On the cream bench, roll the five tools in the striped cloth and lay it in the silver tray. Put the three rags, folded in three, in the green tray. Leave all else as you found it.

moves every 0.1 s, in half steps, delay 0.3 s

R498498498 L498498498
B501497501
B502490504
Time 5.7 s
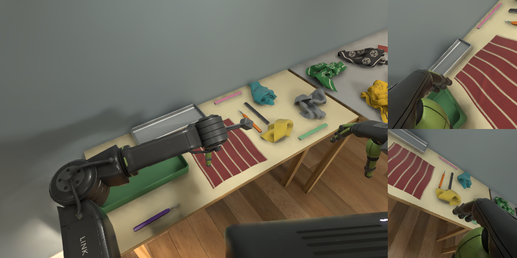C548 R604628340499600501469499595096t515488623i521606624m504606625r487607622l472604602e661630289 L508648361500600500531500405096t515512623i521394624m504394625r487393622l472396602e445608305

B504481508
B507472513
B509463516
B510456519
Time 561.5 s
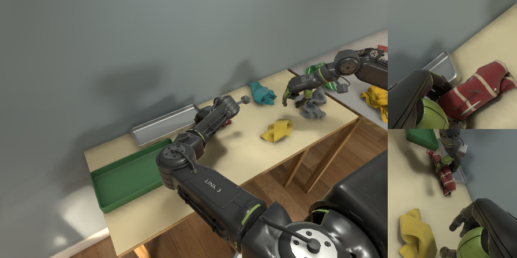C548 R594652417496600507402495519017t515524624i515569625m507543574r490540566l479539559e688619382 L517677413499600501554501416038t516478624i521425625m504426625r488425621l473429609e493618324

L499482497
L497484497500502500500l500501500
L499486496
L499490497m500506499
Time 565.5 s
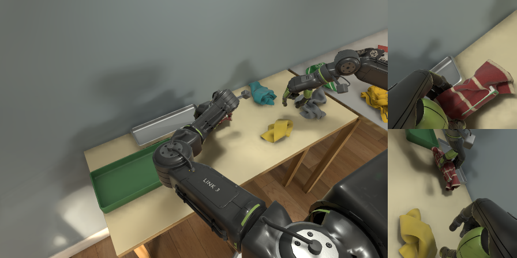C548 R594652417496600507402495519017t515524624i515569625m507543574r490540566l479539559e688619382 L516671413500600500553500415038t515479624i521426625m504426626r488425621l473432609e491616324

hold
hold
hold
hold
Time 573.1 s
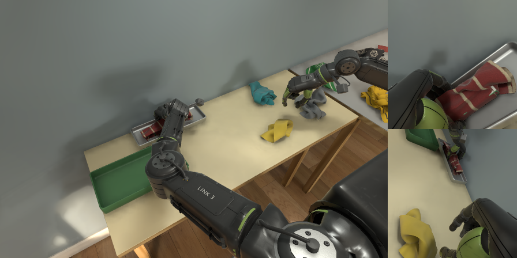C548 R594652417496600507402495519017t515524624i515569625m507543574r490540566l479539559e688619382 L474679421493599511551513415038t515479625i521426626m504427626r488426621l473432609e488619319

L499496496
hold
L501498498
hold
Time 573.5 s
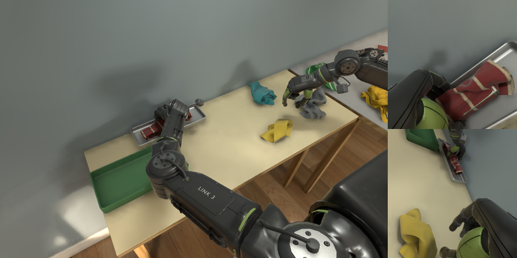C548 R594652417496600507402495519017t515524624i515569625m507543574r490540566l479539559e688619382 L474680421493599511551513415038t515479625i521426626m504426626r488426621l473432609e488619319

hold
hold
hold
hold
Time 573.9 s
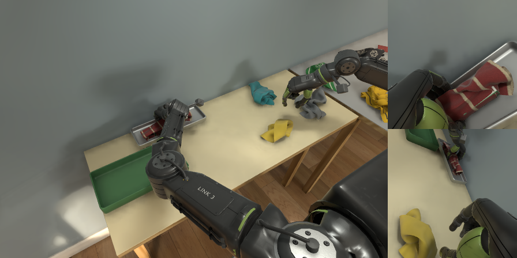C548 R594652417496600507402495519017t515524624i515569625m507543574r490540566l479539559e688619382 L474680421493599511551513415038t515479625i521426626m504426626r488426621l473432609e488619319

hold
L501498496502500501500t501487498i500508499
Lt501491498i500505499m501502499r500499500l500497500
Lt500500499i500499500m501497500r500496501l499493501
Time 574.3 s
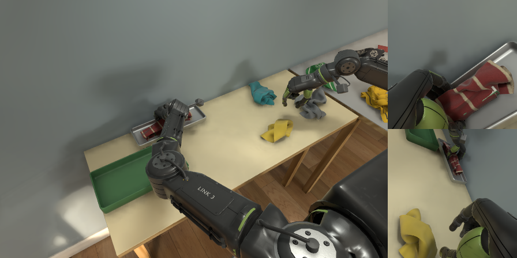C548 R594652417496600507402495519017t515524624i515569625m507543574r490540566l479539559e688619382 L474680421493599511551513415038t515479625i521426626m504426626r488426621l473432609e488619319

L499498496t500506500i500494500m500494500r500494501l500489500
Lt500507500i500494500m500494500r500495500l500489499
Lt500507500
L501498496l500496500
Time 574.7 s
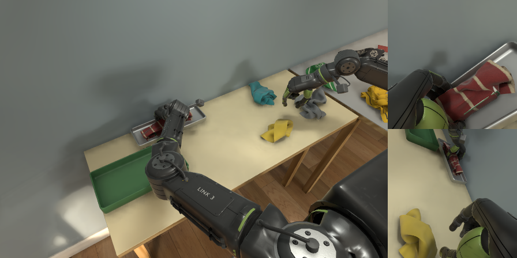C548 R594652417496600507402495519017t515524624i515569625m507543574r490540566l479539559e688619382 L474680421493599512551514415041t515480624i521425626m504424626r488423622l472427610e488619319

hold
hold
hold
L501500496502500501500
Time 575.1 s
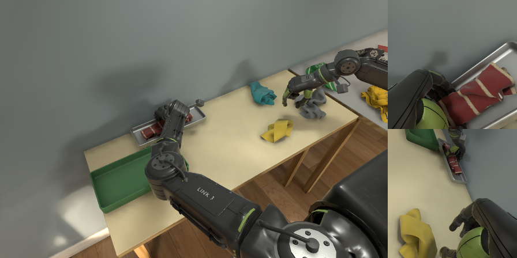C548 R594652417496600507402495519017t515524624i515569625m507543574r490540566l479539559e688619382 L474680421493599512551514415052t515486624i521420626m504419626r488420621l472417609e487619319

Lt500503501
hold
hold
hold
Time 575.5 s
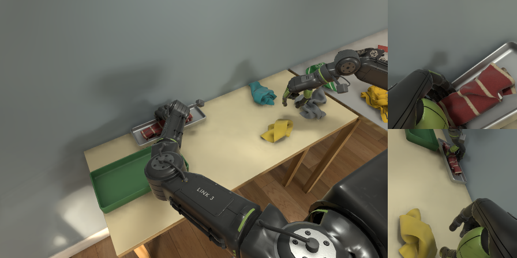C548 R594652417496600507402495519017t515524624i515569625m507543574r490540566l479539559e688619382 L474680421493599512551514415052t515486624i521419626m504419626r488420621l472417610e487619318

L499494497t501503500
L499488496
L497478495501500498500
L498470493t500505500i500497500m500497500r500497500l500497500
L502462492t500503500
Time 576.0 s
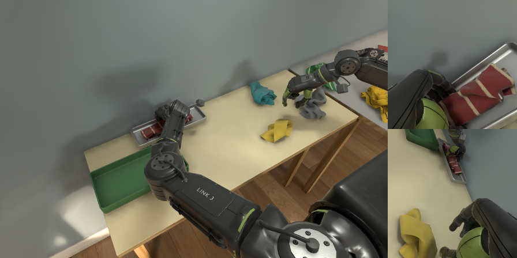C548 R594652417496600507402495519017t515524624i515569625m507543574r490540566l479539559e688619382 L474679421493599512551514415053t515487625i521419626m504419626r488420621l472417610e487619318

L505460491t500501500r500497500
L506458487501498503500
L507460483t500499500
L510464480502502501500
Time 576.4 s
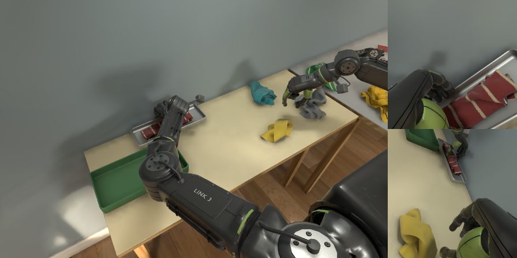C548 R594652417496600507402495519017t515524624i515569625m507543574r490540566l479539559e688619382 L474673420493599513551514415059t515491625i521417626m504417626r488417621l472414610e485617317

L511466478502504501500
L514468475501506503500
L517470474501508503500e481480479
L516474476500508500500e485482483
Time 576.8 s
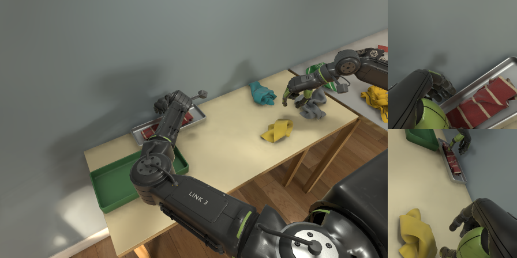C548 R594652417496600507402495519017t515524624i515569625m507543574r490540566l479539559e688619382 L476666417492599514551516415059t515490625i521417626m504417626r488416621l472414610e481614313

L515480478500506500500
L512486481500506500500
L509490486
L504494493500502500500
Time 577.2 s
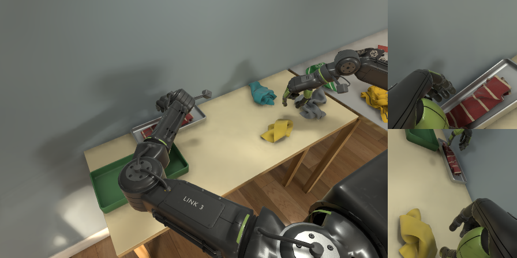C548 R594652417496600507402495519017t515524624i515569625m507543574r490540566l479539559e688619382 L480659412491598515546517413059t515490625i521417626m504417626r488416621l472414610e477610308

hold
hold
hold
Lt500502500i499497500m500505498r500501500
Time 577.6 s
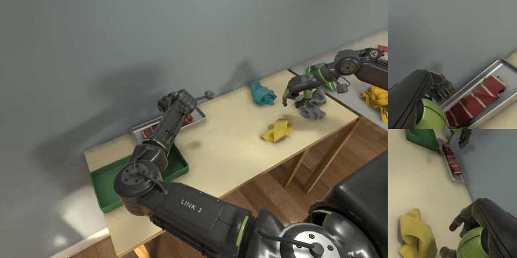C548 R594652417496600507402495519017t515524624i515569625m507543574r490540566l479539559e688619382 L481657410491598515543518412059t515490625i521417626m504417626r488416621l472414610e476610306

Lt499509501i497489501m500519489r500515496l501506500
Lt500516500i496485500m501537468r501537478l504531493
Lt500518498i495485498m502533460r502539459l507546472
Lt501513497i497489497m502518463r503525452l505536457
Lt500507498i498493498l503515461
Ll500501478
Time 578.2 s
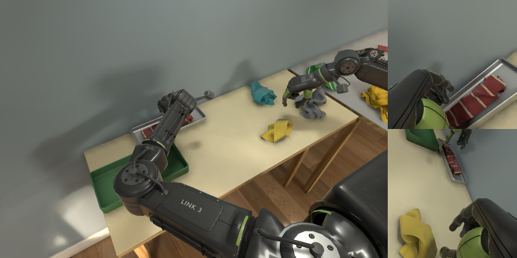C548 R594652417496600507402495519017t515524624i515569625m507543574r490540566l479539559e688619382 L481657410491598515543518412062t515496626i519409627m504430618r488426619l473419610e476610306

Lm500500497r500500496
Ll500499497
Rt500497500i500503500 Lt500494502i500506502l500500498
R498498499500502500500 L502496494t500484502i500517502
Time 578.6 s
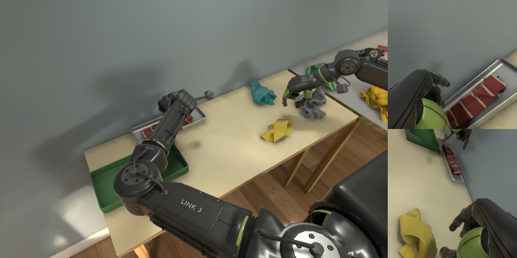C548 R594652417496600507402495519017t515524624i515569625m507543574r490540566l479539559e688619382 L481657410491598515543518412072t515512623i515394624m506457576r490460568l479462563e476610306

R497498501499506497500 L504496493501500498500t500485501
R497498503497512495500 L507494492502502494500t500490500i500511500
R494498505497516495500 L510494488502502492500t500493499i500509499
R493500508498520493500 L511492485504502493500t500489500i500510500
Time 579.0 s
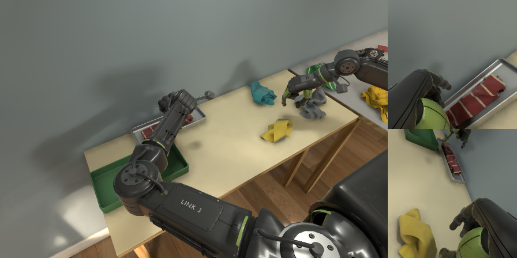C548 R593652417496600507402495520021t515522624i515572625m507543574r490540566l479539559e688619383 L482657409491598515543518412055t515502625i515407626m506457574r490460566l478461560e476610306

R493502510496522492500 L514490483505502491500t500488500i500511500
R493502510494524492500 L514490481506502489500t500489500i500510500
R493502510492524491500 L516492482506502489500t500491500i500505500
R494504511493524489500 L516492484506502489500t500501500i500503500
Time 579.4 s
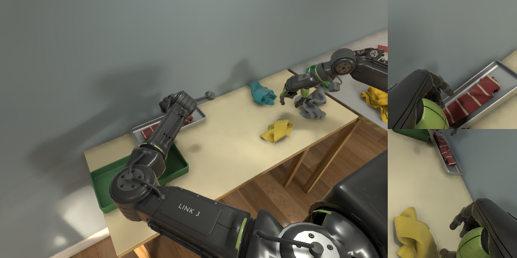C548 R592653419502600505406500533021t515521624i515572625m507543574r490540566l479539559e685620384 L484656407497598518543517411037t515490625i515419626m506457574r490460566l478461560e474610303

R494504511495524490500 L516492484506502489500t500496499i500508499m500500498r500500498l500499499
R495504509494524492500 L516494482506502489500t500500499i500501500m500499500r499500500l501500500
R495504509492524491500 L516494482506502489500t500494499i500504499m500500499r500500499l501500500
R495506509490522491500 L516494482504502489500t500499500i500497500m500500501r500500501
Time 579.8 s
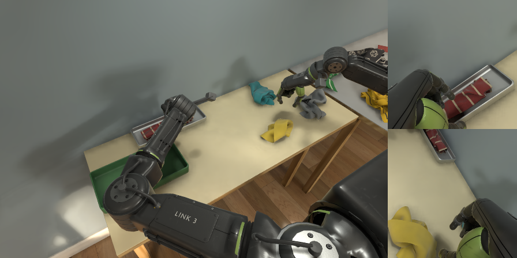C548 R591654421508600499412508547021t515521624i515572625m507543574r490540566l479539559e679622388 L488655404504598521543518412025t515481625i515426626m506457574r490460566l478461560e472611299

R495504509492522493500 L516494482504502487500
R498506508492524493500 L517496485506502487500
R500506506492524491500 L516496484506502489500
R498506506490522491500 L518498483506504489500
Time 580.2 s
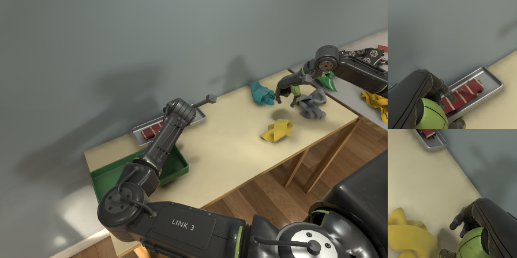C548 R590655424514598489424518563021t515521624i515572625m507543574r490540566l479539559e673624391 L492654401514596525543517411020t515478624i515429625m506457574r490460566l479461559e471612294

R498506506490522493500 L516500482506504487500e494500479
R500506506488524492500 L517500485506502487500
R502508507486526491500 L516498484504502489500
R502510507486526491500 L517498485502504488500
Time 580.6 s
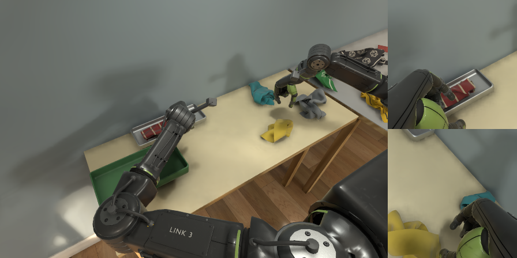C548 R590657425517596479438527574021t515521624i515572625m507543574r490540566l479539559e667624393 L496654398523593529543517411022t515479624i515428625m506457574r490460566l479461559e470614290

R502508507484528491500 L515498486502504488500
R502508507483528493500 L516500484502504488500
R504510508483528493500 L516500484504504487500
R504512508483528495500 L517500485504504487500
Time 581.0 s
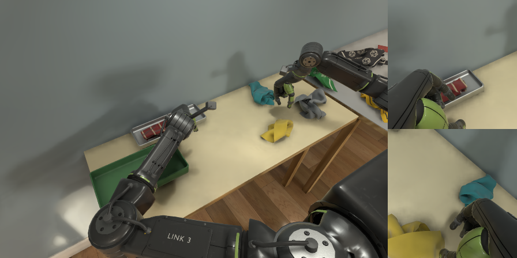C548 R590660427517592466455538581021t515521624i515572625m507543574r490540566l479539559e662625395 L500653395532590531542516411022t515479624i515428625m506457574r490460566l479461559e469614286

R504512508483526495500 L517502485502504486500
R505514506485522495500 L517502485502504486500
R503514505487520496500 L517500485502504486500
R503516503489518494500 L520502483505504485500
